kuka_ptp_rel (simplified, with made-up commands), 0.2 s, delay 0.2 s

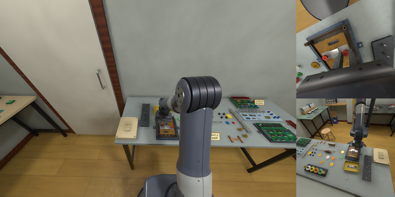R joints -7 36 96 0 48 -166, 479 55 867, 1 0 -100, 11 99 0, 19. Torso joints 469. Base. Camera 26 155 1504, 77 1 -64, 2 -100 0

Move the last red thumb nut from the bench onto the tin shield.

PTP_REL {A1 0.04, A2 0.57, A3 0.28, A4 0.00, A5 -0.85, A6 -0.03}
GRIP(12.9)
